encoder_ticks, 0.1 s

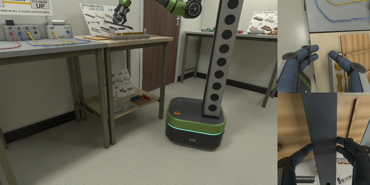R joints -26 48 47 -20 -108 -37, 700 50 961, 28 20 -94, 42 85 31, 49, tips 0 -32 144, 12 34 146, -12 34 146. L joints 25 2 115 42 -71 110, 580 363 992, 48 13 -87, 70 -65 28, 23, tips 0 21 145, 12 -20 146, -12 -20 147. Torso joints 679. Base. Camera 97 1440 974, 27 -88 -39, -96 -30 1
1753,2598,2583,1820,820,1624,49,0,-32,144,12,34,146,-12,34,146,2329,2072,3353,2523,1241,3295,23,0,21,145,12,-20,146,-12,-20,147,679,0,0,2048

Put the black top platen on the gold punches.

1749,2592,2582,1991,812,1912,35,0,0,132,12,7,139,-12,7,139,2330,2072,3354,2524,1241,3294,23,0,21,145,12,-20,146,-12,-20,147,679,0,0,2048
